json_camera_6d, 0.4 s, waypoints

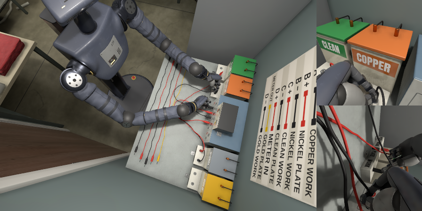R 312 7 938, 80 39 46, 31 -92 24, 0, tips 23 45 123, 17 52 126, 6 45 63, -10 43 56, -22 42 51. L 365 -101 942, 32 71 63, -89 45 -6, 0, tips 17 -41 123, 17 -51 125, 7 -44 65, -10 -42 58, -22 -41 52. Base. Camera 975, -5 -26 -97
{"right": {"position": [0.312, 0.007, 0.938], "rotation": [-0.516, 0.045, 0.855, 0.311, -0.920, 0.237], "gripper": 0.000, "thumb": [0.023, 0.045, 0.123], "index": [0.017, 0.052, 0.126], "middle": [0.006, 0.045, 0.063], "ring": [-0.010, 0.043, 0.056], "little": [-0.022, 0.042, 0.051]}, "left": {"position": [0.365, -0.101, 0.942], "rotation": [0.332, 0.543, -0.771, -0.889, 0.454, -0.063], "gripper": 0.000, "thumb": [0.017, -0.041, 0.123], "index": [0.017, -0.051, 0.125], "middle": [0.007, -0.044, 0.065], "ring": [-0.010, -0.042, 0.058], "little": [-0.022, -0.041, 0.052]}, "base": [0.000, 0.000, 0.000]}

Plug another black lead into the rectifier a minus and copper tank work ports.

{"right": {"position": [0.293, -0.003, 0.915], "rotation": [-0.507, 0.042, 0.861, 0.313, -0.922, 0.230], "gripper": 0.006, "thumb": [0.015, 0.033, 0.124], "index": [0.015, 0.061, 0.125], "middle": [0.006, 0.044, 0.072], "ring": [-0.010, 0.040, 0.064], "little": [-0.021, 0.039, 0.058]}, "left": {"position": [0.356, -0.117, 0.932], "rotation": [0.340, 0.554, -0.760, -0.891, 0.449, -0.070], "gripper": 0.007, "thumb": [0.015, -0.031, 0.124], "index": [0.016, -0.061, 0.126], "middle": [0.006, -0.044, 0.074], "ring": [-0.010, -0.042, 0.061], "little": [-0.022, -0.041, 0.056]}, "base": [0.000, 0.000, -0.002]}
